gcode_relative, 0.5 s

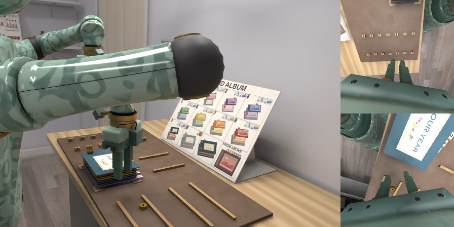R 380 -127 75, 1 1 -100, 81 59 1, 36. L 436 262 209, 1 -1 -100, -95 30 -1, 13. Camera 111 -741 401, 53 81 -25, 84 -54 5

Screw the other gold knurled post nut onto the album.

T1 G91 G1 X5.4 Y-33.8 Z-2.7 A0.1 B0.1 C20.4 S35.9
